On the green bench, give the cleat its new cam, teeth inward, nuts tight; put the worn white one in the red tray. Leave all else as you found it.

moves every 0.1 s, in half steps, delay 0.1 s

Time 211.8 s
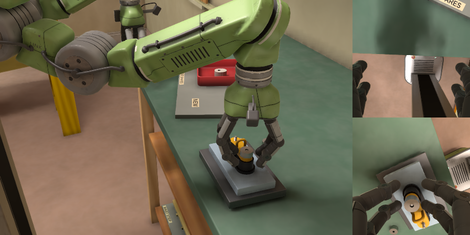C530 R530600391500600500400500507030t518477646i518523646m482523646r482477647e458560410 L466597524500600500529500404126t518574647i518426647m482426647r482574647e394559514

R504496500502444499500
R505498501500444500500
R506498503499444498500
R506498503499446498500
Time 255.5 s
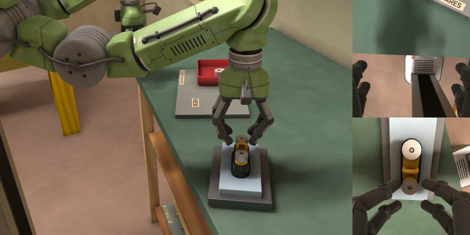C530 R529600409500600500400500507030t518477647i518523646m482522646r482477646e456559416 L466597524500600500529500404126t518574647i518426647m482426647r482574647e394559514

R496496505502460499500
R492496502499452498500
R491498501500452500500
R490498499500454500500
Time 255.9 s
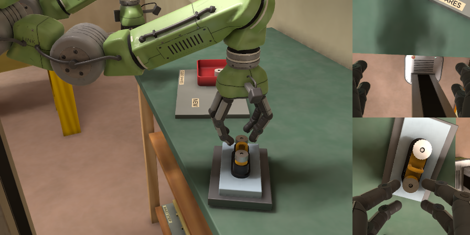C530 R528600409500600501403500476030t518477647i518523646m482522646r482477646e454557417 L466597524500600500529500404126t518574647i518426647m482426647r482574647e394559514

R492498498500456500500
R495498499500472500500
hold
R497500499
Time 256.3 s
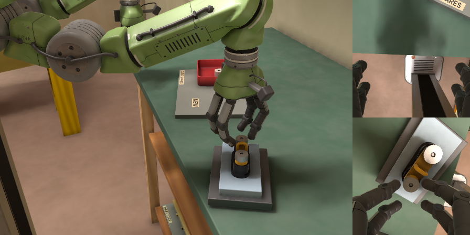C530 R527600409500600500410500456030t518477647i518523646m482522646r482477646e453556416 L466597524500600500529500404126t518574647i518426647m482426647r482574647e394559514

hold
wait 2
Rt500505500i500495500m500496500r500505500
hold
Rt500505500
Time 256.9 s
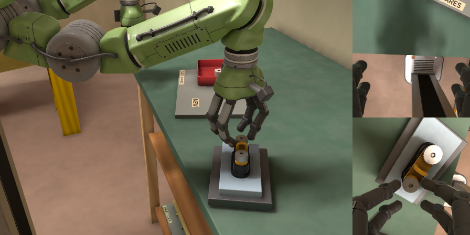C530 R527600409500600500410500456024t518480647i518520647m482520646r482480646e453556417 L466597524500600500529500404126t518574647i518426647m482426647r482574647e394559514

Rt500502500i500495500m500496500r500505500
Rt500506498i500492498m500493498r500508498
Rt500516493i500478490m500479491r500521491
Rt500518492i500475488m500479490r500522489
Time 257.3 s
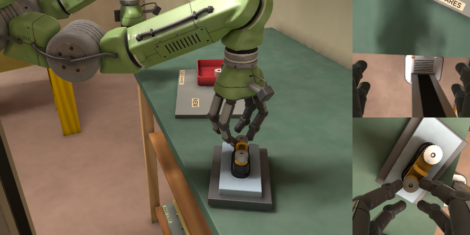C530 R527600409500600500410500456019t518482646i518517646m482507642r482493642e453556417 L466597524500600500529500404126t518574647i518426647m482426647r482574647e394559514

Rt500514495i500481492m500489496r500511495
Rt500513495m500495498r500505498
Rt500512496i500484494m500496499r500504499
Rt500511496i500485494m500497499r500503499
Rt500510496i500486495m500498499r500502499
Ri500487495m500499499r500501499
R498498501500508500500t500509497i500489496m500501500r500499500
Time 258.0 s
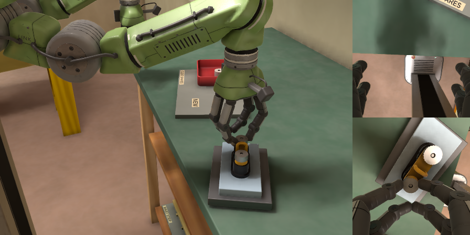C530 R527600409500600500410500456019t518483646i518517646m482507642r482494642e453556416 L466597524500600500529500404126t518574647i518426647m482426647r482574647e394559514

R499498503500522500500t500508497
R502498503500530500500
R504498502500534500500t500509497i500488496m500499500r500501500
R503498501500534500500t500507498i500490497m500501501r500499501
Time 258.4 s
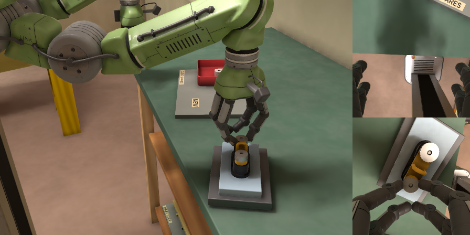C530 R528600409500600501404500472019t518483646i518517646m482508642r482493642e454557417 L466597524500600500529500404126t518574647i518426647m482426647r482574647e394559514

R503498501500534500500
R503498501500534500500t501508497i500489496m500500501r500500499
R503498501500534500500t501509496i500487495m500498499r500502499
R503498501500534500500t501510496i500486494m500496498r500504498
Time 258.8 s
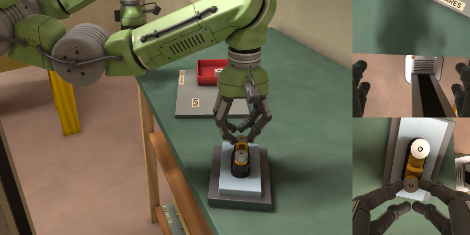C530 R529600409500600501400500497019t518483647i518517646m482508643r482492643e456559416 L466597524500600500529500404126t518574647i518426647m482426647r482574647e394559514

R503498501500534500500t501511495i500484493m500495497r500505498
R502498499499534498500t501513495i500482493m500493497r500507497
R502498499499534498500t501515494i500479491m500490496r500509496
R502498499500526500500t501516493i500478490m500490495r500510495
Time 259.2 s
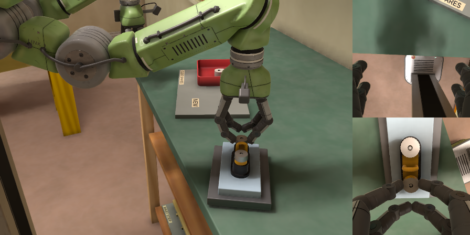C530 R530600409501600500403501523018t518483646i518517646m482507642r482494642e457560416 L466597524500600500529500404126t518574647i518426647m482426647r482574647e394559514

Rt501518493i500476490m500489495r500511495
Rt501517493i500477490r500510495
Rt501516494i500478491m500490496r500509496
R497498499500502500500t501515494i500479491m500492496
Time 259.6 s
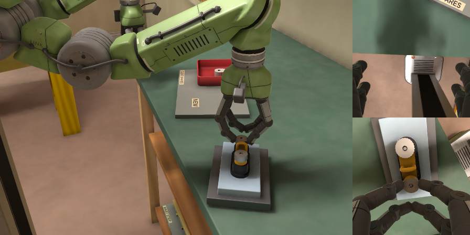C530 R531600409500600500405500530017t518484646i518517646m482506642r482495642e457560416 L466597524500600500529500404126t518574647i518426647m482426647r482574647e394559514

Rt501514494i500480492m500493496r500507497
Rt501513495i499482493m500494497r500506498
R498498501500506500500t501512496i499483494m500496499r500504499
R500498500500518500500i499484494
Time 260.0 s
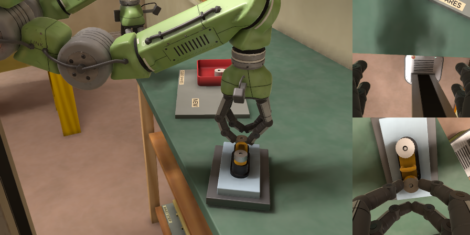C530 R531600409500600500405500531018t518483646i518517646m482506642r482494642e457560416 L466597524500600500529500404126t518574647i518426647m482426647r482574647e394559514

R500498500500524500500r500504499
R500498500500526500500t501511496i499486495m500497499r500502499
R502498499500528500500t501509497i499488496m500500499r500500499
R501498497500528500500t501508497i499490497m500501500r500498500
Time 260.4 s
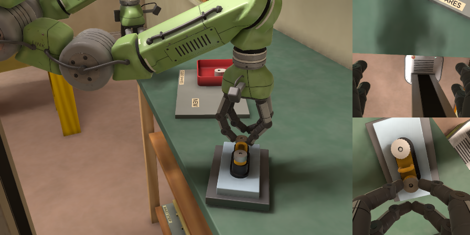C530 R532600409500600500413500550018t518483647i518517646m482507643r482494643e458561416 L466597524500600500529500404126t518574647i518426647m482426647r482574647e394559514

R499498498500522500500t501507498i499491497m500502501r500498501
Ri499491497m500502501r500498501
Rt501508497i499489496m500499500r500500501
Ri499490497m500500499
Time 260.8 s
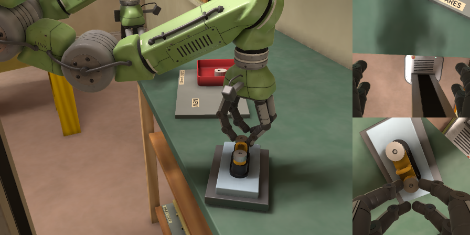C530 R532600409500600500418500557019t518483647i518517646m482509644r482492643e459561416 L466597524500600500529500404126t518574647i518426647m482426647r482574647e394559514

Rt501507497i499491497m500501500r500499500
R498498501500510500500i499492498m500502501
R500498500500524500500i499492497r500498500
R501498497500534500500t501509497i499489496m500498499r500502499
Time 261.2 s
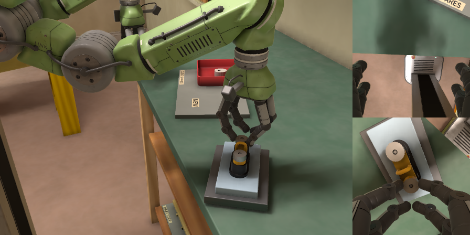C530 R532600408500600500421500561019t518482647i518518647m482509644r482491644e459562416 L466597524500600500529500404126t518574647i518426647m482426647r482574647e394559514

R503498498500536500500t501511496i499486495m500495498r500505498
R502498499500528500500t501511496i499485494m500494497r500507497
R500498500i499485494r500504498
Rt501509496i499487495m500498499r500502499
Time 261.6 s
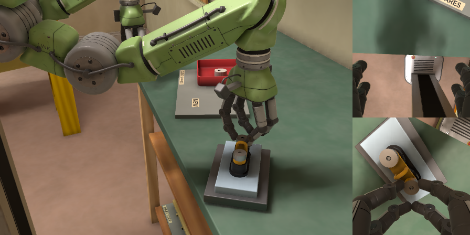C530 R533600408500600500436500577017t518484646i518517646m482507643r482494642e460562416 L466597524500600500529500404126t518574647i518426647m482426647r482574647e394559514

Rt501508497i499488496m500499500r500501500
Ri499489496m500500501r500500501
Rt500504499i499494498m500499500r500501500
Rt500501500i500499500m500499499r500501499
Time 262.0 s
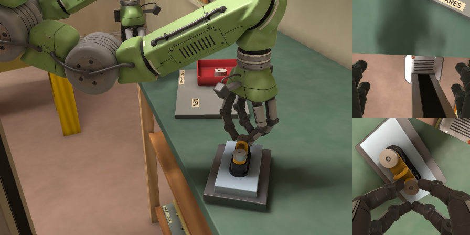C530 R533600408500600500436500577017t518484646i518517646m482508643r482493643e460562416 L466597524500600500529500404126t518574647i518426647m482426647r482574647e394559514

Rt500499500i500501500m500500499r500500499
R498498501500502500500t500498500i500502500m500502500r500498500
Rt500498500i500502500m500503500r500497500
Rt500497500i500503500m500503500r500497500
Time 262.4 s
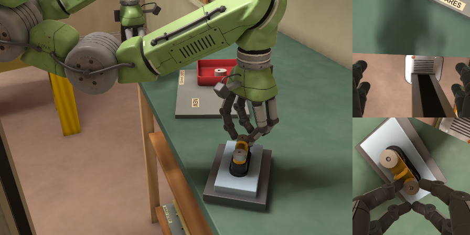C530 R533600408500600500437500577022t518481647i518519647m482509643r482492643e460562416 L466597524500600500529500404126t518574647i518426647m482426647r482574647e394559514

Rt500496500i500505500m500509502r500490502
Rt501497500i500504500m500511503r500489503
Ri500502500m500510503r500489503
Rm500507502r500493502
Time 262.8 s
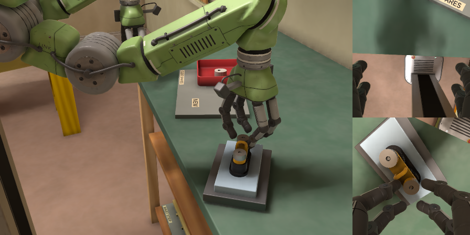C530 R533600408500600500437500577030t519478647i518523647m482520646r482480646e460562416 L466597524500600500529500404126t518574647i518426647m482426647r482574647e394559514

Rt500499500m500504501r500496501
hold
hold
R497482499500482500500t500495500i500505500m500506500r500494500
R497466499499464498500t500490500i500510500m500511500r500489500
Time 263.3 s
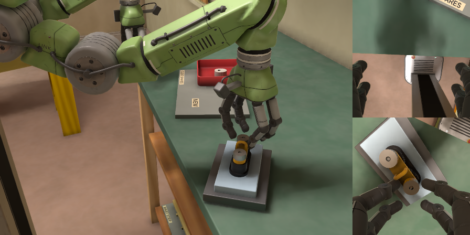C530 R533599408500600500433500574032t518476647i518524647m482523646r482477646e460561416 L466597524500600500529500404126t518574647i518426647m482426647r482574647e394559514

R493462492499458498500t500485500i500515500m500516500r500484500
R486470485500456500500t500483500i500518500m500518500r500482500
R483482475500458500500t500482500i500519500m500519500r500481500
R481494472500460500500t500484500i500517500m500517500r500483500
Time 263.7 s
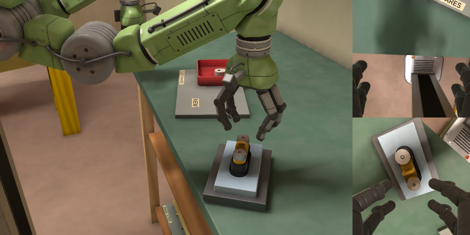C530 R531592404501600500413500549070t518457647i518542647m482542647r482458647e459555415 L466597524500600500529500404126t518574647i518426647m482426647r482574647e394559514

R482498469500464500500r500488500
R485498474500468500500
R488500484500480500500
hold
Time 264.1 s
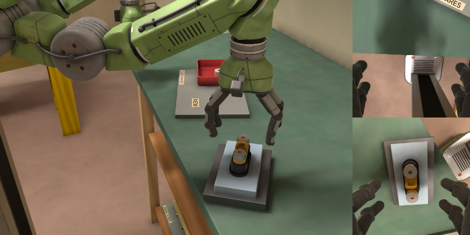C530 R528592399500600501404500527090t518447647i518553647m482553647r482446647e456554413 L466597524500600500529500404126t518574647i518426647m482426647r482574647e394559514

hold
hold
R499518503
R499540503500502500500
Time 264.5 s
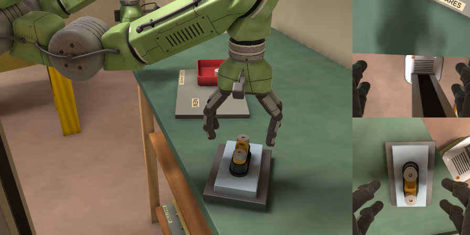C530 R528596399500600501404500527091t518446647i518553647m482553647r482446647e456555413 L466597524500600500529500404126t518574647i518426647m482426647r482574647e394559514

R501550502
R501552502499502498500
R498552501
R497548499
